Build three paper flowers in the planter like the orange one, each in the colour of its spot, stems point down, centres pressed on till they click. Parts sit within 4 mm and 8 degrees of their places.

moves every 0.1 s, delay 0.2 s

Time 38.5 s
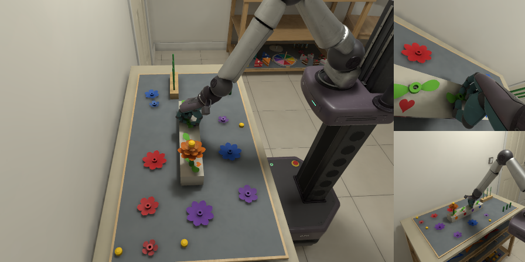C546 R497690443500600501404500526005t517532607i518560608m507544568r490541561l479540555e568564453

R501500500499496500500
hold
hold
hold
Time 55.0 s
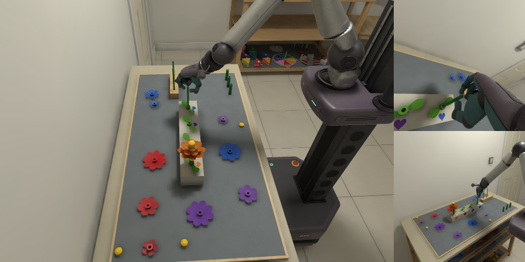C546 R495668468493600504411492545008t517530606i518564608m507544573r490539565l478540558e581551471

R499469506
R496466514
R492469527500499500500
R487476542500498500500
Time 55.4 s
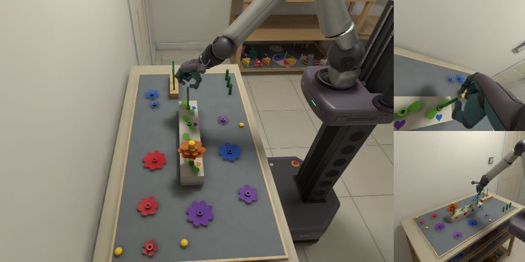C546 R495661469493600504411492545008t517531606i518564608m506543574r490540566l479539560e585549472

R484485553500497500500
R482493560
R481500561499497500500
R481505562
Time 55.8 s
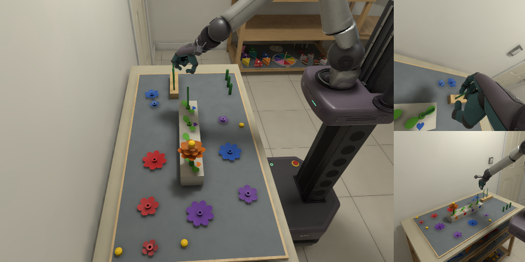C546 R490652482493600504410492543008t517531606i518564608m506543574r490540566l479539560e589547479

R482509560500497500500
R483513557e491527538
R485516551500497501500e491528534
R488518542500498501500e491527529
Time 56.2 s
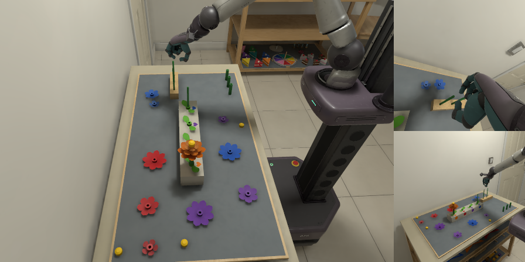C546 R482654506493600503409493540008t517531606i518564608m506543574r490540566l479539560e586557498

R491518531
R495516519
R498512509
R500506503
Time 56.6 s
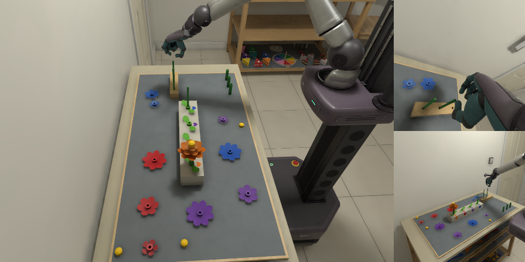C546 R478660521493600502408493538008t517531606i518564608m506543574r490540566l479539560e583566507

R500502500
hold
hold
R501499500500499500500
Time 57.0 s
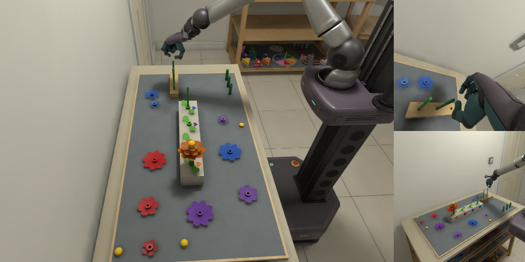C546 R477663522493600503408492538008t517531606i518564608m506543574r490540566l479539560e583567508

hold
hold
hold
R501503499
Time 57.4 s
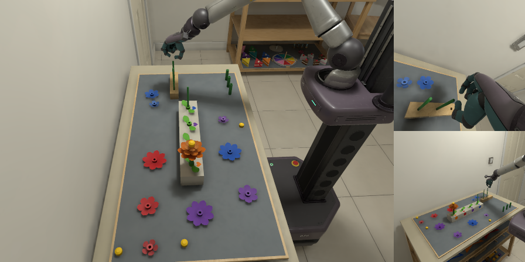C546 R477663523493600503407492537008t517531606i518564608m506543574r490540566l479539560e583567508

R501508499
R501513499
R501515499501500500500
R501515499
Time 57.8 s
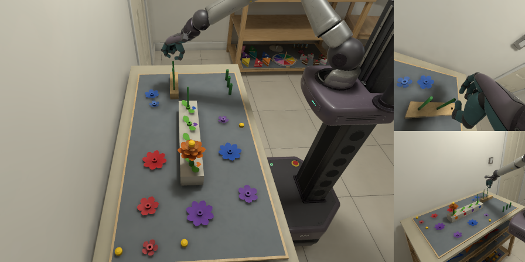C546 R477666522493600503408492537008t517531606i518564608m506543574r490540566l479539560e582568508

R501514500
R501510500
R501506499
hold
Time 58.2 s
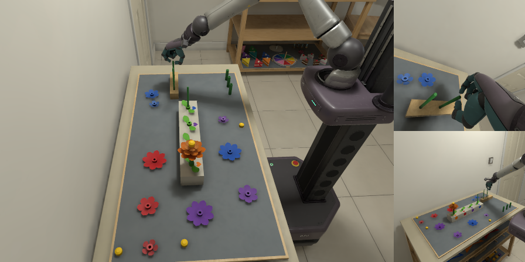C546 R477670522493600503407492537008t517531606i518564608m506543574r490540566l479539560e579569507

hold
hold
Rt500505500i500495500
hold
R501499500i500495500
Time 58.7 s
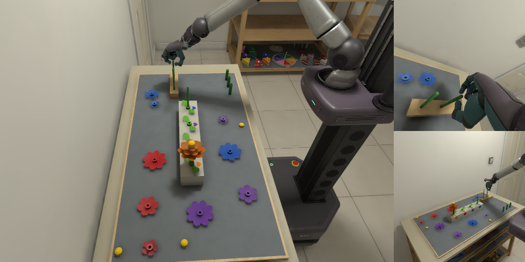C546 R477672522493600503407492537008t517531606i518564608m506543574r490540566l479539560e579570506

Ri501495500
Ri501495500
Rt500501500i501495500
Rt500502500i500495500
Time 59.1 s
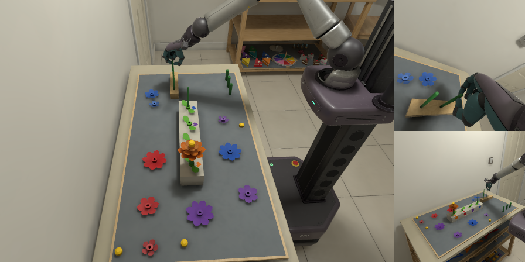C546 R477672522493600503407492537000t517536607i519557608m506543574r490540566l479539560e579570506

Rt500499499i500499499
Rt500502498i500497498m500500498r500500498l500500498
Rt501504497i501495497m501500497r500500497l500500497
Rt501505498l501500497
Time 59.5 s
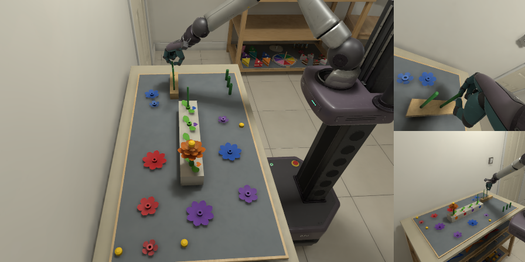C546 R477672522493600503407492537000t517536606i519554608m506543574r490540566l479539560e579570506

Rt500503502i500498501m500500502r500500501l500500501
Rt500499501i500501501
Rt500500499i500499499m499500500r499501500l499500500
Rt500500499m500500497r500500497l500500498
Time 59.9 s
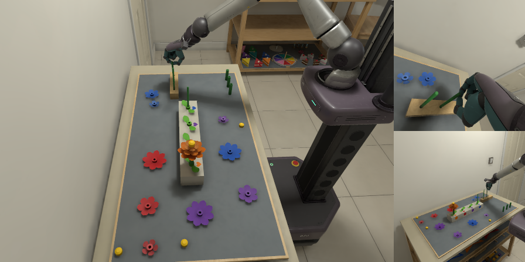C546 R477672522493600503407492537000t518539606i519552608m507543573r491540565l479539558e579570506

Rt500502499i500496498r500500497
Ri500497499m500500497r500500497l501501498
Rm500500497l501501498
Rr500501498
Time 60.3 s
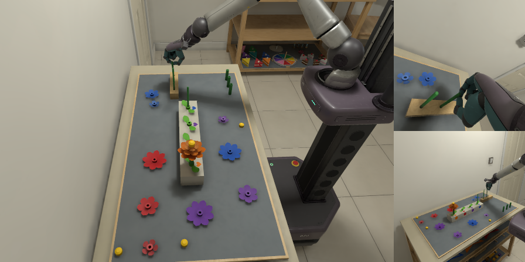C546 R477672522493600503407492537000t517539605i519551607m506543571r490540563l479539557e579570506

R501498499m500501498r500501498l500500498
R501497499
R501495499
R501491499
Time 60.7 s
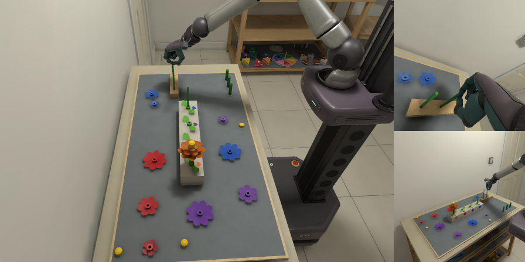C546 R477671522493600503407492537000t517539605i519551607m506544567r490541560l479540554e579570506

R501483499
R501473499
R501461500e515487503
R502452500
